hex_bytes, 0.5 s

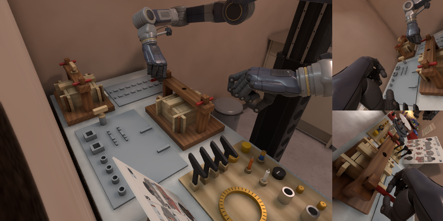R -38 393 733, -13 99 -8, 53 0 -85, 1, tips 18 34 107, 19 56 108, 6 43 67, -10 41 60, -22 40 54. L 181 292 433, -43 88 19, 80 47 -37, 17, tips 17 -25 107, 17 -70 107, 6 -43 74, -10 -40 66, -21 -39 60. Base. Camera 549, 0 59 81, 100 0 0

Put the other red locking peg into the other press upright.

9497FA7C7800800800FFC8008008008008008008008008008008008008008008008037FD801800800800D0F800800800800800800800800800800800800800800800800800800
